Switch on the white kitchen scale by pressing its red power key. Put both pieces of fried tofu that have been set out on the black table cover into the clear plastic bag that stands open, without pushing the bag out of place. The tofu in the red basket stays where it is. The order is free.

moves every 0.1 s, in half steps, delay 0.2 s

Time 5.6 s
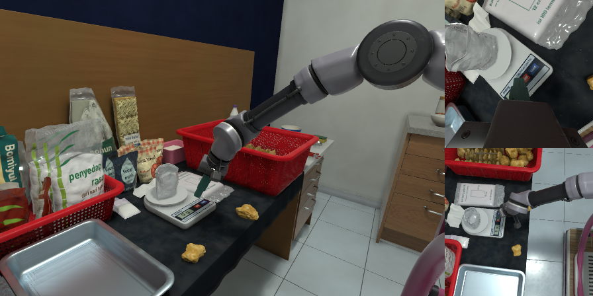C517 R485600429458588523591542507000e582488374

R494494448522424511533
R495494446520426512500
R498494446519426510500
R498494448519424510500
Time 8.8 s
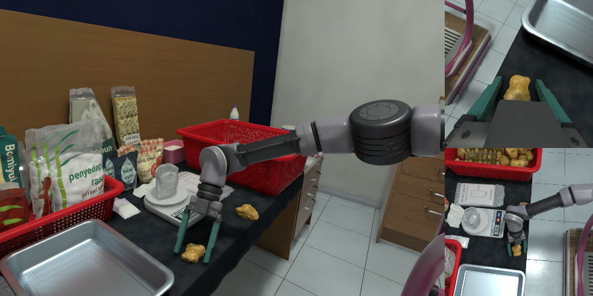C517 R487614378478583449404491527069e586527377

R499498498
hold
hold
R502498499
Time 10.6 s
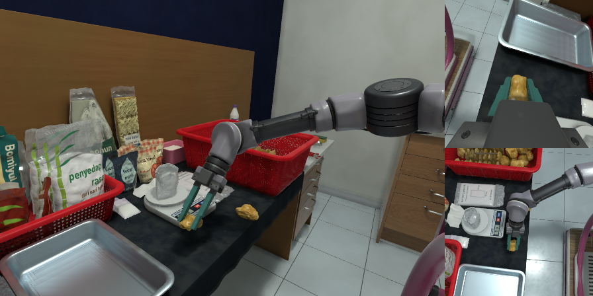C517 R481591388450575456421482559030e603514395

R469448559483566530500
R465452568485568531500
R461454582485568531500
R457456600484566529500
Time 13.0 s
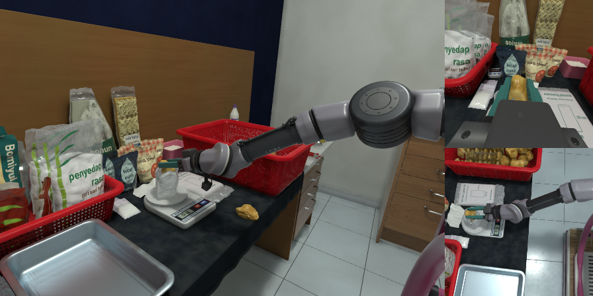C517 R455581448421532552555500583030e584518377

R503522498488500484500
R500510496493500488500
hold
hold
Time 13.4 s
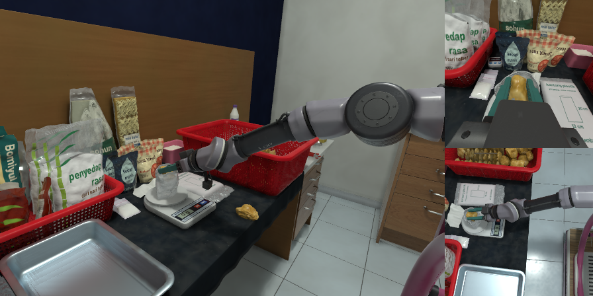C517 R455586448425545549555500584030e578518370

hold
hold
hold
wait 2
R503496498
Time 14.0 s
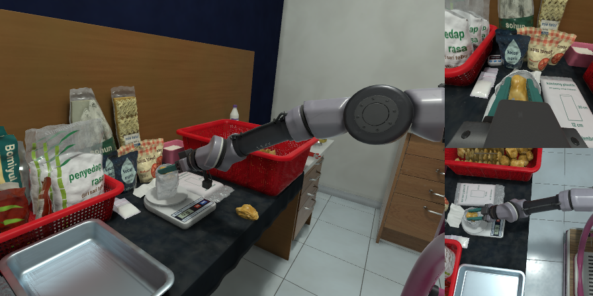C517 R455586448426545549555500583030e577517369

hold
hold
R501498497
hold
R501498497498500501516
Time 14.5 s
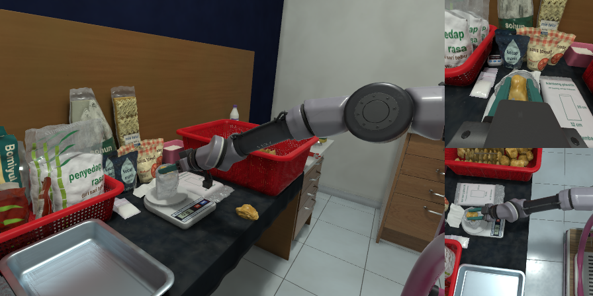C517 R455586448426545549555500583030e578517370

hold
R502496499500500500500
hold
hold
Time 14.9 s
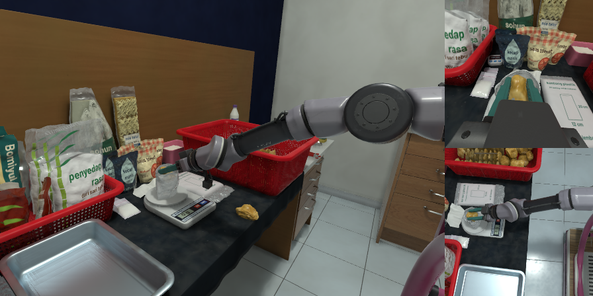C517 R455586448426545549555501583030e578517370

R501498497
R501490497500500500490
R503468496500500500490
R506448494499500498490
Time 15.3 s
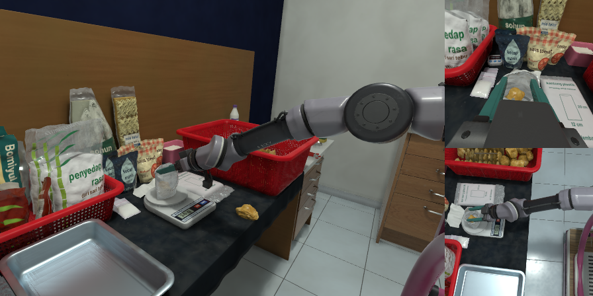C517 R455586448426546549555500583046e578516370

R512444489497500495500
R522450481493498488492
R536460471486494476500
R548462464480492468500
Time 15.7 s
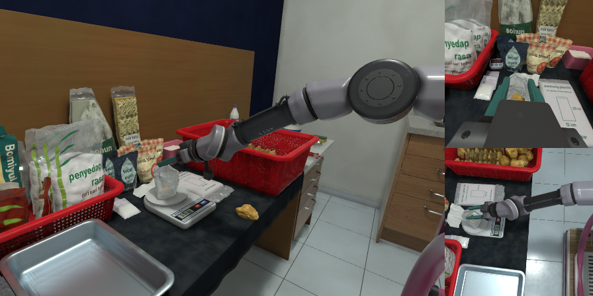C517 R456576446427548548555500584036e578499371

R555460463477494463500
R552464466478496464500
R541470470484496472500
R529482482489498481500e491484475
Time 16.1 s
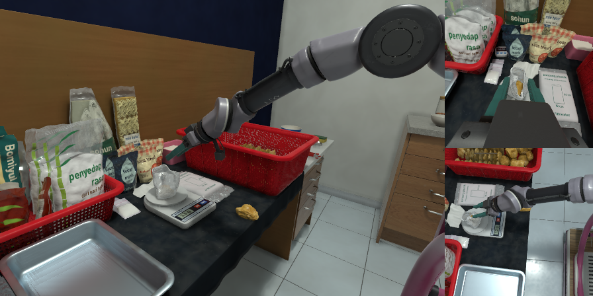C517 R466568439438570536551500586036e574480360

R512490489
R503498494498500497500
hold
R501498497
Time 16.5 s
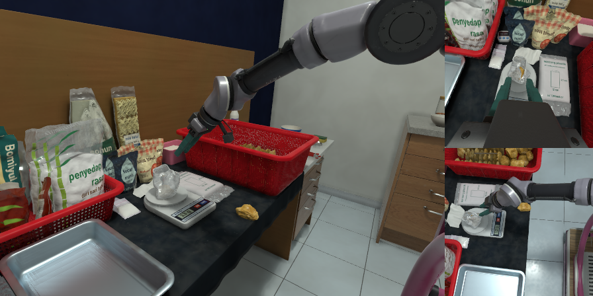C517 R471565436446579531550500587030e572478357

hold
hold
hold
hold
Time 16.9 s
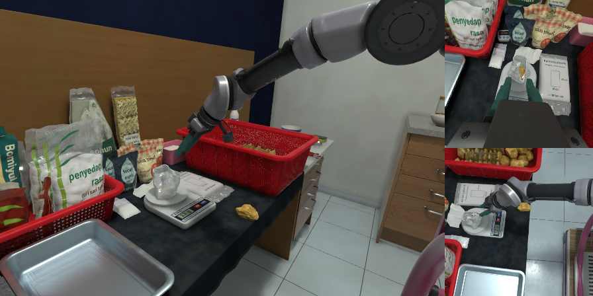C517 R471565436447579530550500587030e572478357

hold
hold
hold
hold
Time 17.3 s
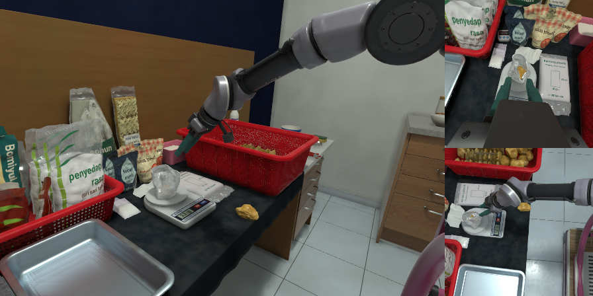C517 R471565436447579530550500587030e572478357

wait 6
R491508505504498507470
R480520513509496516500
R470534524513494523500
R461538529514494529500
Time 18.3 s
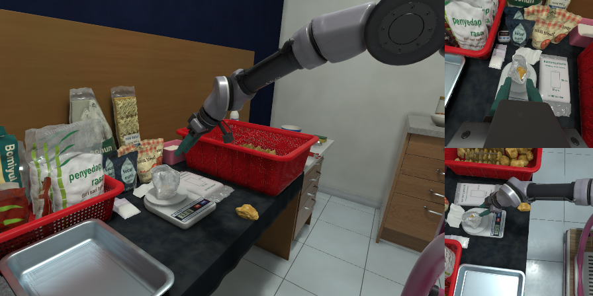C517 R470567437444576531549500587030e573480359

R459544532516494532500
R462538530518494531500
R473528526513496523500
R483522519507498517500
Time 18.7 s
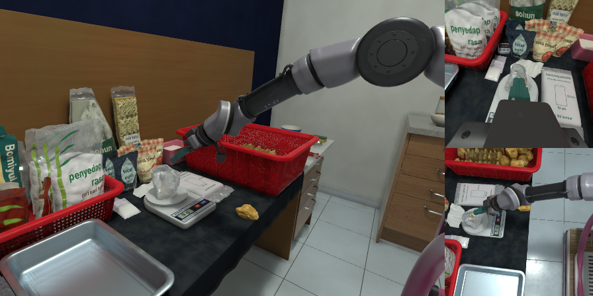C517 R461577443428560535545500590000e580497374

R489524509
R497528506502500503500
R493526499
R496526500
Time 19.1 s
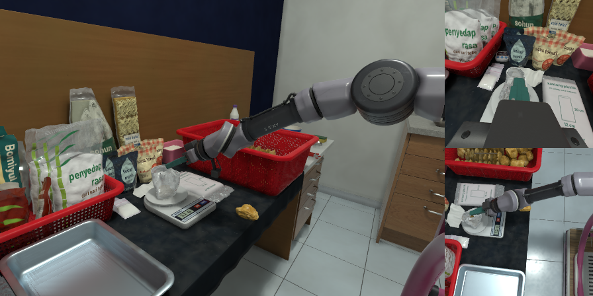C517 R458582447423551537543500590000e583511377

R497524502
R494518501
R494506497
R497498495
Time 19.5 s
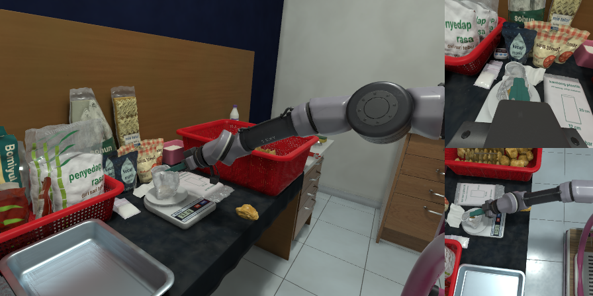C517 R457589448422551537543500590000e581522372

hold
hold
hold
hold
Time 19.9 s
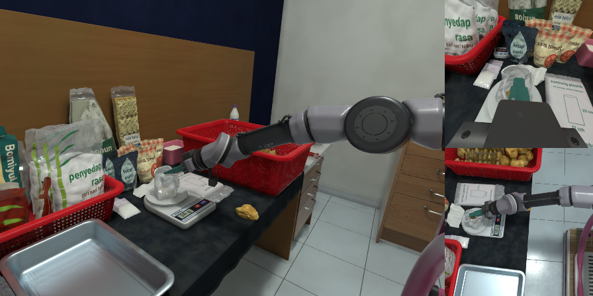C517 R456589448422551537543500590000e580523371

hold
hold
hold
hold
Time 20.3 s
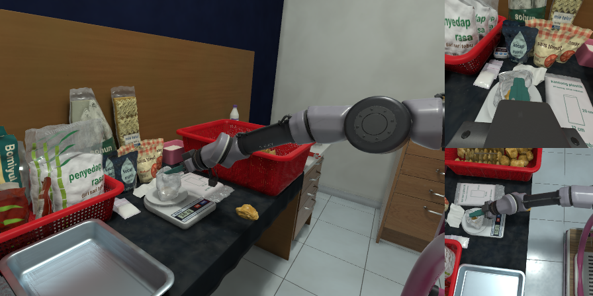C517 R456589448422551537543500590000e580523371

hold
hold
hold
hold
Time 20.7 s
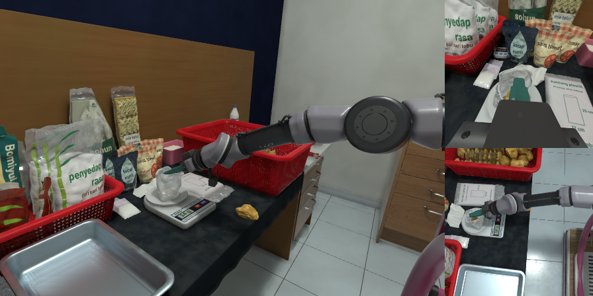C517 R456589448422551537543500590000e580523371

hold
hold
hold
hold
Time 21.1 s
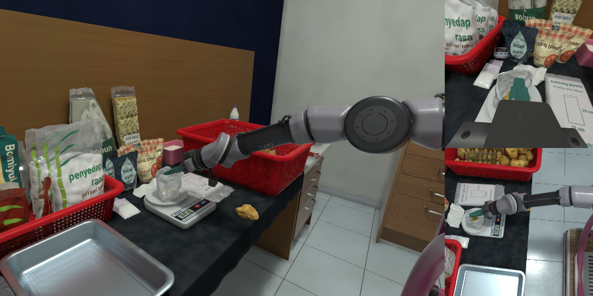C517 R456589448422551537543500590000e580523371

hold
hold
hold
hold
